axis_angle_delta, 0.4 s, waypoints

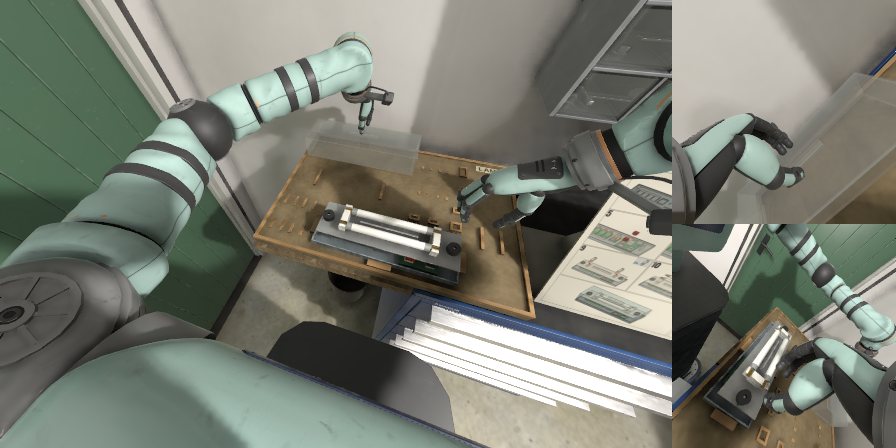R 359 -126 1144, 0 0 -100, 10 100 0, 32, tips 12 17 104, 20 62 105, 5 62 105. L 649 132 1083, 0 0 -100, -100 1 0, 27, tips 13 -19 104, 20 -59 105, 5 -59 105. Base. Head 18 52. Camera 96 23 1430, 53 19 -82, 31 -95 -2

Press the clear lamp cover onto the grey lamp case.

right position: 0.0 0.0 0.0; gripper: 3.3; thumb: 0.0 0.0 0.0; index: 0.0 0.0 0.0; middle: 0.0 -0.1 0.0
left position: 0.0 -0.1 -0.3; rotation: 0.03 0.74 -0.67 0.2; gripper: 2.6; thumb: 0.0 -0.1 0.0; index: 0.0 0.1 0.0; middle: 0.0 0.1 0.0
base: 0.0 0.0 0.0
head: -0.1 0.0
